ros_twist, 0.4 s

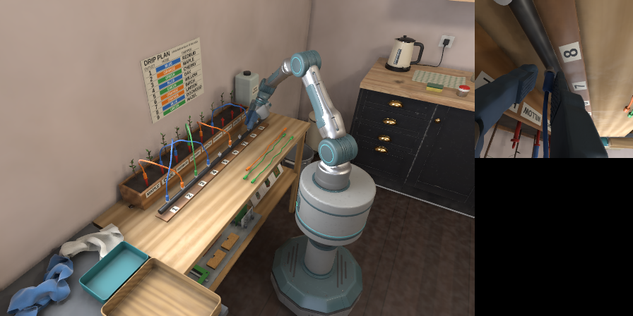R 502 -354 65, 32 34 -89, -61 79 8, 24. Base. Camera 170 1177 1001, 21 -78 -60, -97 -25 -1

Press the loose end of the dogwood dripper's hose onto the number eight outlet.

twist: {linear: {x: -0.052, y: -0.026, z: 0.026}, angular: {x: -0.05, y: 0.04, z: 0.03}}
gripper: {position: 0.024}
cmd_vel: {linear: {x: 0.000, y: 0.000}, angular: {z: 0.000}}
